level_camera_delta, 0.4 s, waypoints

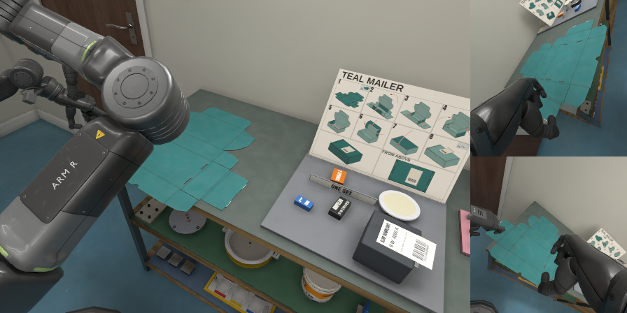R -321 323 598, 0 100 0, 52 0 86, 27, tips 17 18 107, 16 76 107, 6 44 75, -10 40 66, -21 39 59. L -458 535 762, 5 100 1, -96 5 -27, 27, tips 16 -18 107, 16 -76 107, 6 -44 74, -10 -40 67, -21 -39 60. Base. Camera 1441, 2 65 76, 100 -3 0

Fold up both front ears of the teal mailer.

R500500500500500500498t499501500i500498500m500500499r500500499l500500500 L541544492501522497497t500498500i500502500m500500500r500500499l500500500 B500500500
